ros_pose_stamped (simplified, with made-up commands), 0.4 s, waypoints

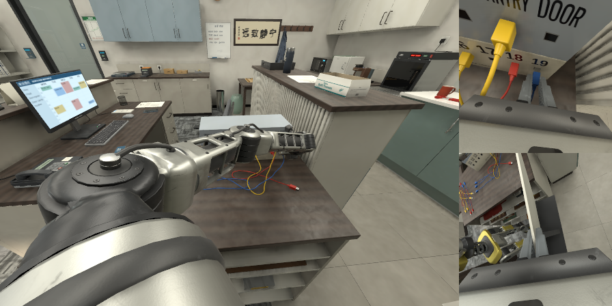R 451 -324 330, 4 58 -81, 77 -54 -35, 4. L 665 433 66, 36 62 -70, 87 -50 0, 14. Base. Head 55 35. Camera 90 71 501, 47 67 -57, 82 -57 0
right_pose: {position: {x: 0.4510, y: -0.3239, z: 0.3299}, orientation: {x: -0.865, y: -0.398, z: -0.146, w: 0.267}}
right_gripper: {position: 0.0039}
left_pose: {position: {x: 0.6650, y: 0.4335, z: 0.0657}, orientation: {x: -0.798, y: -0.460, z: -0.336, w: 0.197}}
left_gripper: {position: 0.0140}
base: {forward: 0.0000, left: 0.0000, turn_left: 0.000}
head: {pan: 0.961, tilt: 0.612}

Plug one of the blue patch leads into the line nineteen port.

right_pose: {position: {x: 0.4501, y: -0.3224, z: 0.3322}, orientation: {x: -0.864, y: -0.399, z: -0.149, w: 0.268}}
right_gripper: {position: 0.0000}
left_pose: {position: {x: 0.6713, y: 0.4461, z: 0.0637}, orientation: {x: -0.797, y: -0.460, z: -0.338, w: 0.197}}
left_gripper: {position: 0.0000}
